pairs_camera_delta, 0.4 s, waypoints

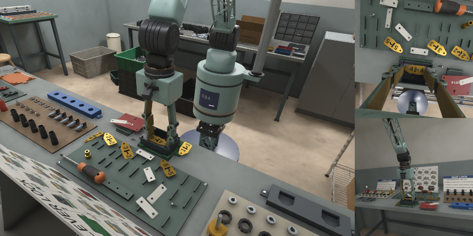R -61 64 766, -4 82 57, -85 -33 42, 74. Base. Camera 1386, 5 -83 -56

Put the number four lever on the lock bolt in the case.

position x=+0 y=+3 z=+1 rotation rx=-0.6 ry=-0.3 rz=+0.4 grip=-4 | base forward=+0 left=+1 turn_left=+0.0
